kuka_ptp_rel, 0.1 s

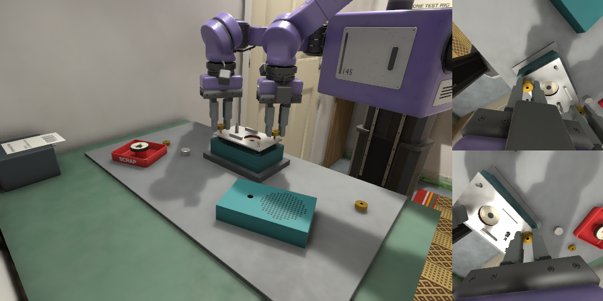R joints 93 31 89 88 -52 -110 -163, 549 -104 105, 0 0 -100, 97 -25 0, 22. L joints 143 -8 37 99 -6 -57 127, 451 -6 104, -1 0 -100, 89 -46 -1, 21. Torso joints 724. Base. Camera 866 448 325, -47 -78 -42, -86 51 2

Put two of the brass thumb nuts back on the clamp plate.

R: PTP_REL {A1 -0.51, A2 -0.04, A3 0.26, A4 -0.07, A5 -0.43, A6 0.01, A7 -0.03}
R: GRIP(13.3)
L: PTP_REL {A1 -0.42, A2 -0.15, A3 -0.18, A4 -0.11, A5 -0.26, A6 0.37, A7 -0.09}
L: GRIP(13.3)
SET_torso({t1 1.2})
